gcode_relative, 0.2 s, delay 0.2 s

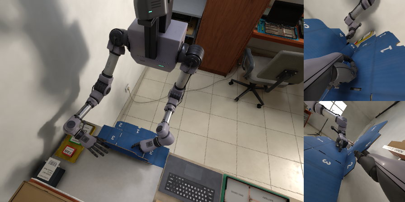R 574 -186 849, 6 39 -92, 16 90 40, 32, tips 56 104 74, 31 147 89, 5 153 102, -20 144 98, -44 122 85. L 474 72 807, 19 -30 -93, -50 79 -36, 0, tips 32 -78 95, 26 -110 121, 5 -40 64, -11 -37 59, -27 -36 55. Base. Camera 769 242 1921, -51 -18 -84, -35 94 1

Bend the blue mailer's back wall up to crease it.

T1 G91 G1 X7.9 Y-11.5 Z-8.5 A-0.9 B0.4 C-7.5 S31.1
T1 M100 (index) -0.2 -0.7 2.6
